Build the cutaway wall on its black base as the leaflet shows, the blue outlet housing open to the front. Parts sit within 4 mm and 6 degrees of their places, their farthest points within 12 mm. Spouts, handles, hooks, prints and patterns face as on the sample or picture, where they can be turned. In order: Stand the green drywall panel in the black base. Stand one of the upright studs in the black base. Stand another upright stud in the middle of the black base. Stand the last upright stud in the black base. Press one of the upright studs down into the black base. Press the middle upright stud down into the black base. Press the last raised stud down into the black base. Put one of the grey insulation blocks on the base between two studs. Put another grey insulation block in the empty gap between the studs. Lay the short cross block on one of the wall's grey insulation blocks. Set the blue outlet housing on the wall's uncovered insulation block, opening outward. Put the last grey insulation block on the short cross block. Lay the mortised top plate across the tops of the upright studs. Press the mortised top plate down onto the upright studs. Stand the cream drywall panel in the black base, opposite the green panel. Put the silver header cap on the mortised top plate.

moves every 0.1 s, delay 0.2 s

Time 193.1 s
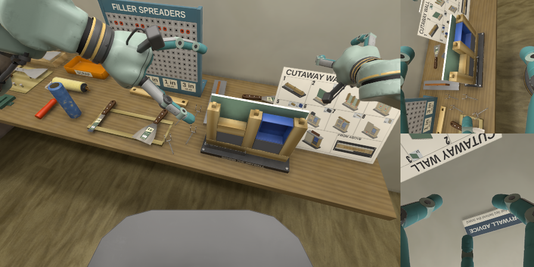C552 R598578376525534591448426542074t500455646i539523646m461523646e635561275 L490567332571567521520510402142t500582647i571459647m429459647e390566309 E500552

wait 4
B502503498
B507512494
B514526488
R494498502 B521539482
B526548477
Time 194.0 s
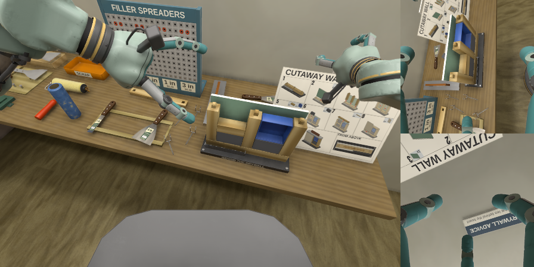C551 R598578377525534591448426542074t500455646i539523646m461523646e634561277 L489567332571567522520511403142t500582647i571459647m429459647e388566310 E500552

B529552474
B529553474
B528550476
B523542479
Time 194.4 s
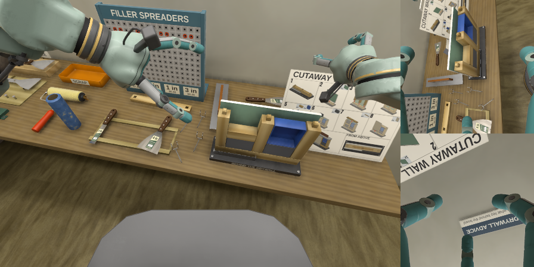C552 R597578377525534591447426542074t500455646i539523646m461523646e635561277 L488568333571567521520510403142t500582647i571459647m429459647e389566308 E500552

B517531484
B510518491
R504499496 B505509496
B504512495
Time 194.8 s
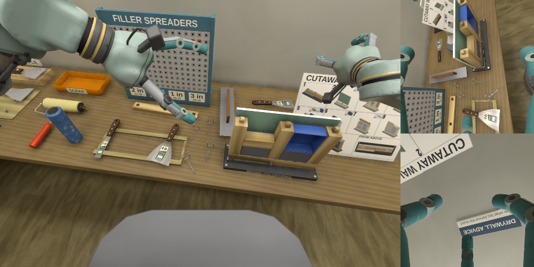C552 R599578376526534590447426543074t500455646i539523646m461523646e638561274 L490568331572566521520510402142t500582647i571459647m429459647e392565308 E500551

B509525489
B515539482
B519550478
B521556476
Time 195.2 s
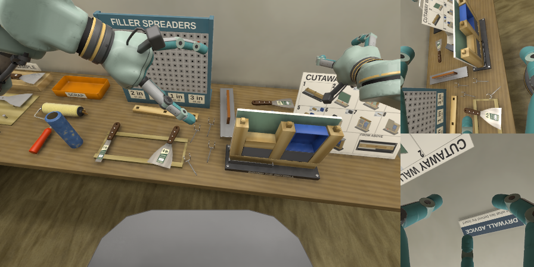C551 R597579376525534591449425542074t500455646i539523646m461523646e632561277 L489567332571567522519511403142t500582647i571459647m429459647e386566310 E500552

B522557476
B521553477
B518545480
B513533484
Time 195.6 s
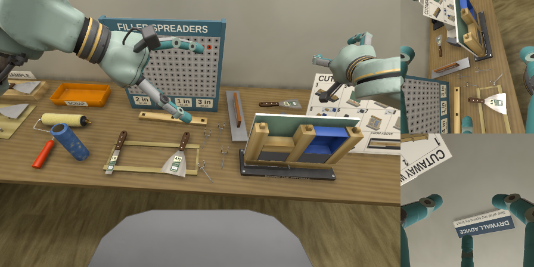C552 R597578377525534591447426542074t500455646i539523646m461523646e636561277 L489568333572566521520510403142t500582647i571459647m429459647e391566308 E500551

B507519491
hold
hold
hold
